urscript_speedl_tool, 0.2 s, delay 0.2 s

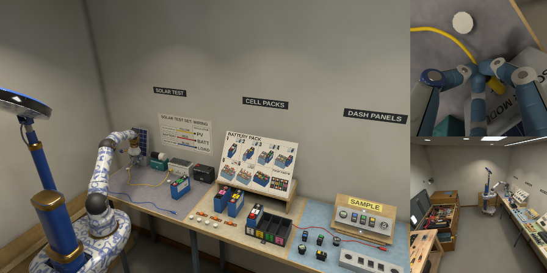R -573 1070 1813, -17 98 11, 20 -8 98, 1, tips 0 -9 146, 11 2 145, -5 2 143. Base. Camera 1114, -2 44 90, 100 6 0

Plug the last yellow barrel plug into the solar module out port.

speedl(in_tool([0.000, 0.000, 0.000, 0.00, 0.00, 0.00]), a=5)
rq_move(255)
set_thumb([0.000, 0.000, 0.000])
set_index([0.000, 0.000, 0.000])
set_middle([0.000, 0.000, 0.000])
set_base([0.000, 0.000, 0.00])
